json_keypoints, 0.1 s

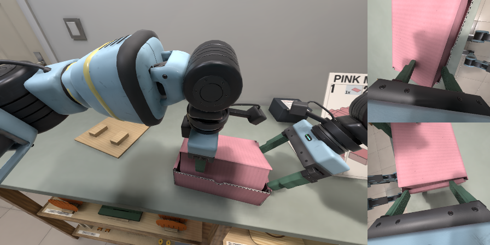R 460 -179 89, 7 53 -84, 99 -13 0, 100. L 453 -9 116, 20 -2 -98, -97 12 -21, 66. Base. Camera 230 11 376, 79 10 -60, 12 -99 0
{"right": {"points": [452.1, -242.4, 190.1, 401.2, -170.9, 88.8, 519.7, -186.7, 88.6]}, "left": {"points": [428.2, -6.1, 233.4, 411.2, -3.4, 107.2, 494.3, -13.8, 124.8]}, "base": [0.0, 0.0, 0.000]}

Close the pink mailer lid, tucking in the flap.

{"right": {"points": [452.5, -240.2, 178.0, 402.1, -171.1, 74.8, 520.5, -187.1, 75.4]}, "left": {"points": [441.9, -7.3, 228.9, 408.0, -3.1, 106.2, 492.4, -13.5, 112.2]}, "base": [-0.1, 0.0, 0.000]}
